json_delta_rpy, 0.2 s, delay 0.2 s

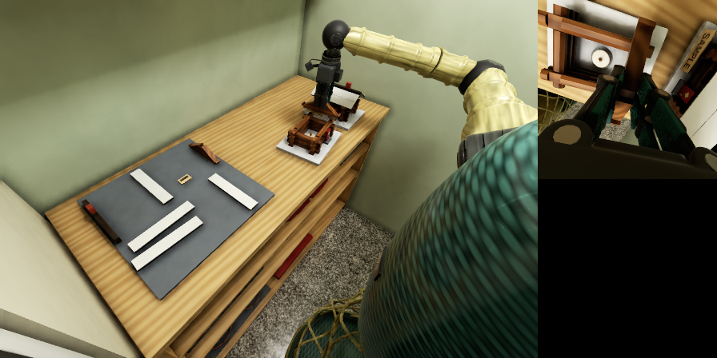R 529 -606 162, 1 0 -100, -5 -100 0, 20. Base. Camera 285 261 639, 33 -61 -73, -87 -50 3

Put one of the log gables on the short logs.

{"arm": {"position": {"x": -0.4, "y": -1.1, "z": -4.3}, "grip": 0.10}}
